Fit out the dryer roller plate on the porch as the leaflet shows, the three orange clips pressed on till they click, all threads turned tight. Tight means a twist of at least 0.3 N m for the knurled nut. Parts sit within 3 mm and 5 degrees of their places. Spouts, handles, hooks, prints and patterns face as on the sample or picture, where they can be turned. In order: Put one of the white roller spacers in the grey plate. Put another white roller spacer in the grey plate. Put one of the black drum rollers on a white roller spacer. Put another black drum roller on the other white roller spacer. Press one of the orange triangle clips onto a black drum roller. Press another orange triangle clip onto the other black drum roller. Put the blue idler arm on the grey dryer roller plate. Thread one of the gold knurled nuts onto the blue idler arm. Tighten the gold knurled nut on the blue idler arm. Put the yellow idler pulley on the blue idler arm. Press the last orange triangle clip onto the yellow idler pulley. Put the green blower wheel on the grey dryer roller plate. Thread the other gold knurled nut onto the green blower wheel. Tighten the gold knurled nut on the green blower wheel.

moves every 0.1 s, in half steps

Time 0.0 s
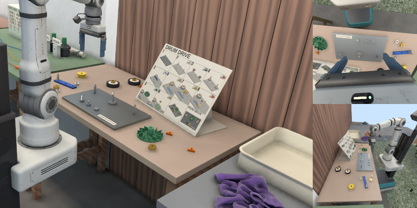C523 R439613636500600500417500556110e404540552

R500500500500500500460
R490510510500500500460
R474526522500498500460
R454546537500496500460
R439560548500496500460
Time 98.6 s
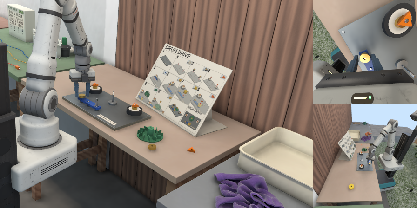C523 R428670645500600500584500554040e412544584

R500500500500382500500
R500500500500382500500
R500500500498382499500
R500500500498382499500
R500500500500382500500
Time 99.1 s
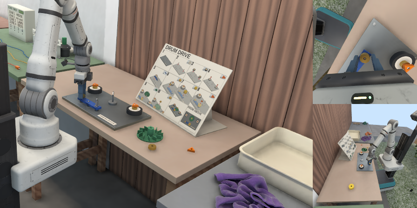C523 R428670645500600500497500600040e412544584

R500500500499382502500
R500498500500382500500
R500500500498382499500
R500500500498382499500
R500500500500382500500
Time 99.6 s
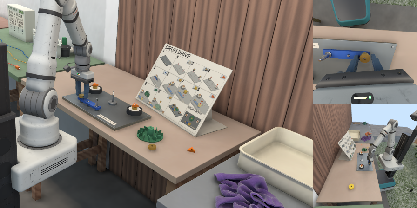C523 R428670646500600500413500549040e412544585

R500500500500382500500
R500498497500382500500
R500500500498380499500
R500500500498382499500
R500500500498382499500
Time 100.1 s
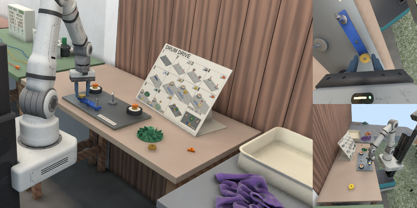C523 R428670645500600500408500460040e412544584

R500498500500382500500
R500500500500382500500
R500500500500382500500
R500500500498382499500
R500498500498382499500
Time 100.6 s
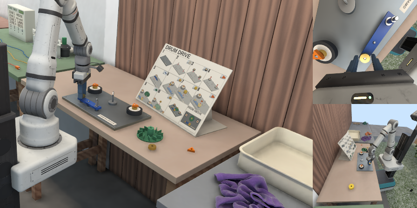C523 R428670645500600500497500400040e412544584

R500500500500382500500
R500500500499388502500
R500500500500426500500
hold
hold
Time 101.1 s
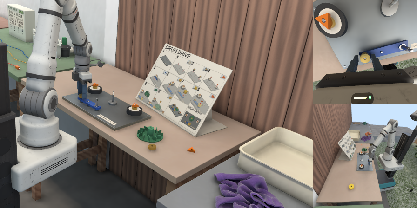C523 R428670646500600500557500418040e412544584

R500500500500500500460
hold
hold
hold
R500500500500508500500
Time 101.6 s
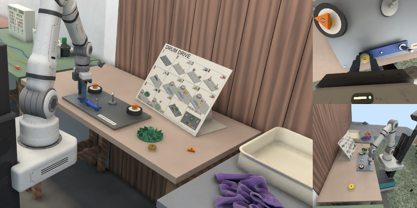C523 R428670645500600500557500418027e412544584

R500500500500544500500
R500500500500582500500
R500500500500604500500
R500500500500610500500
R500500500500610500500
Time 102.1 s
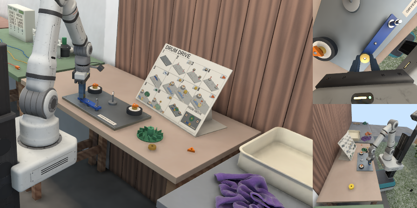C523 R428670645500600500485500401027e412544585

R500500500502610501500
R500500500502610501500
R500500500502612501500
R500500500501612498500
R500500500501610498500
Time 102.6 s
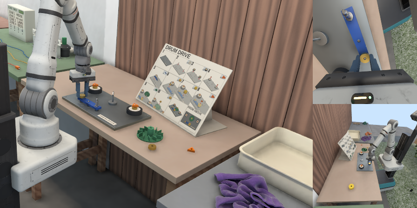C523 R428670645500600500410500456027e412544585

R500500500501610498500
R500500500501610498500
R500500500501610498500
R500500500501610498500
R500500500501612498500
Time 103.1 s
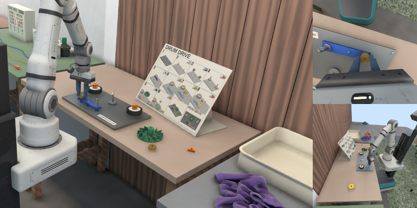C523 R428670645500600500412500548027e412544585

R500500500501612498500
R500500500501610498500
R500500500501610498500
R500500500501610498500
R500500500501610498500
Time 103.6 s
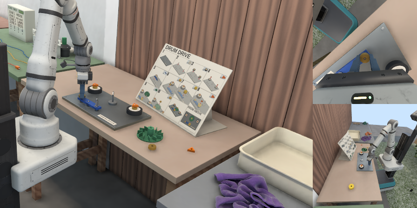C523 R428670645500600500489500599027e412544585

R500500500501610498500
R500500500501610498500
R500500500501612498500
R500500500501608498500
R500500500500574500500
